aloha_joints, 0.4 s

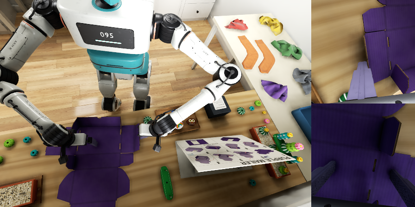R joints 74 29 -90 83 77 -81 49, 503 -143 15, 0 0 -100, 12 -99 0, 128. L joints 86 52 -105 105 -84 55 -126, 449 160 56, 5 -37 -93, 10 -92 37, 0. Torso joints 317. Base. Camera 589 163 819, -41 8 -91, -5 99 11
[1.502, 0.912, -1.825, 1.830, -1.472, 0.961, -2.192, 0.00, 1.288, 0.509, -1.563, 1.454, 1.338, -1.411, 0.847, 1.00, 0.317, 0.000, 0.000, 0.000]

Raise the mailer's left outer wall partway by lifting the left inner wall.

[1.485, 0.908, -1.844, 1.808, -1.438, 0.905, -2.236, 0.00, 1.267, 0.501, -1.575, 1.433, 1.331, -1.390, 0.840, 1.00, 0.315, 0.000, 0.000, 0.000]
